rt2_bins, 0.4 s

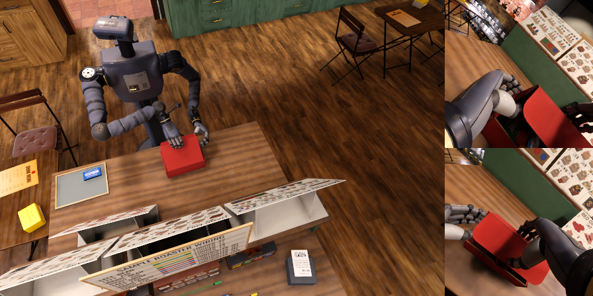R 434 132 167, 8 9 -99, 97 20 10, 62, tips 15 9 125, 21 86 125, 4 85 125, -12 81 121, -27 82 109. L 445 242 124, 80 -57 -17, -58 -81 0, 26, tips 14 -28 124, 21 -69 125, 4 -69 126, -13 -69 122, -27 -73 109. Base. Camera 1353 106 1382, -54 17 -82, 31 95 -1

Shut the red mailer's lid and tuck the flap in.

0 128 128 128 128 128 128 98 128 128 128 128 128 128 128 128 128 128 128 128 128 128 128 111 132 129 135 138 110 159 128 127 129 128 128 128 128 128 128 128 128 128 128 129 128 128 128 128
